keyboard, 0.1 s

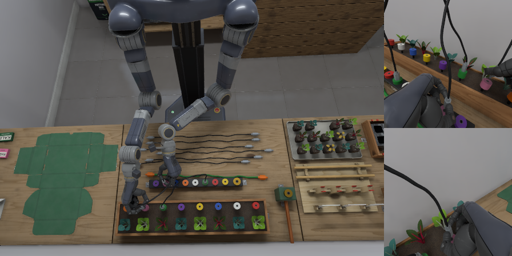R -254 1004 46, 53 66 -53, -71 0 -70, 3, tips 18 34 107, 18 59 108, 6 45 63, -10 43 56, -22 42 51. L -186 1068 159, -49 68 -55, -72 4 69, 3, tips 18 -33 107, 19 -58 108, 7 -45 64, -10 -42 57, -22 -41 52. Base. Camera 1143, -5 93 37, 100 5 0

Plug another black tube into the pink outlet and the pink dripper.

R> x3 L> x3
